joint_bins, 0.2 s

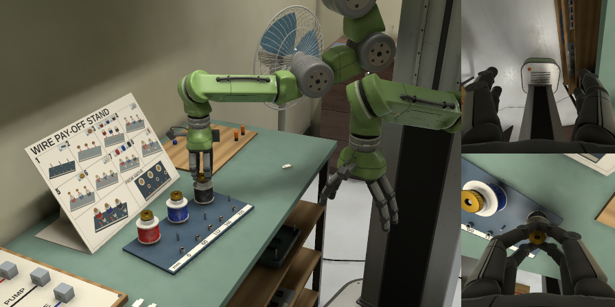R joints 36 -27 84 39 40 -119 146, 399 -429 96, 0 1 -100, -79 -62 0, 0, tips 19 -8 145, 18 4 146, -18 5 146, -18 -6 146. L joints -28 -42 96 53 128 137 -114, 388 34 171, 0 0 -100, 0 -100 0, 126, tips 18 74 147, 18 -74 147, -18 -74 147, -18 74 147. Torso joints 756. Base. Camera 1205 430 748, -65 -61 -45, -67 74 -3

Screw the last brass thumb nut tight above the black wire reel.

128 128 128 128 128 128 128 0 128 123 130 128 138 132 128 138 132 128 119 132 128 128 128 128 128 128 128 255 128 128 128 128 128 128 128 128 128 128 128 128 128 128 128 128
